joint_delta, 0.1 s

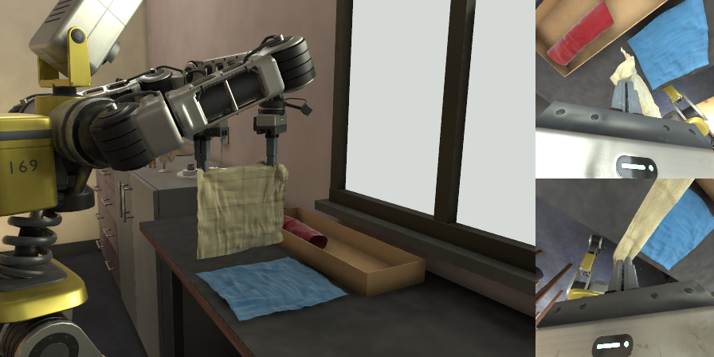R joints 117 29 -94 119 -66 86 61, 318 -62 253, 1 0 -100, 47 -89 0, 2. L joints 109 -20 -102 35 -65 94 -8, 494 -117 253, 0 0 -100, -88 -47 0, 2. Torso joints 376. Base. Camera -297 -887 414, 70 69 -18, 71 -71 1

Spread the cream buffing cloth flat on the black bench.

R480505484516475482507499 L483503492518491477511499 B500500500
